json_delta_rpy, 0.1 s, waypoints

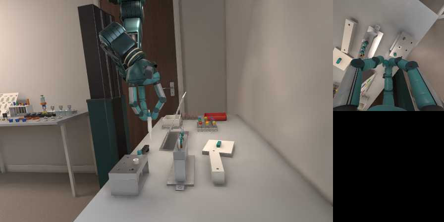R 266 -426 210, 2 0 -100, -100 -4 -2, 9, tips 0 -21 152, 8 4 151, -7 4 151. Base. Camera 459 -938 317, -25 95 -18, 97 24 -7

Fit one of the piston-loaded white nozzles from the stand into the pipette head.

{"arm": {"position": {"x": 37.0, "y": 58.3, "z": 15.0}, "rotation": {"roll": 0.2, "pitch": -0.5, "yaw": -1.1}, "grip": 0.00, "thumb": {"thumb_x": 0.0, "thumb_y": 8.8, "thumb_z": -3.8}, "index": {"index_x": -8.0, "index_y": -6.0, "index_z": -5.0}, "middle": {"middle_x": 7.0, "middle_y": -5.0, "middle_z": -4.0}}, "base": {"forward": 0.1, "left": 0.0, "turn_left": 0.0}}
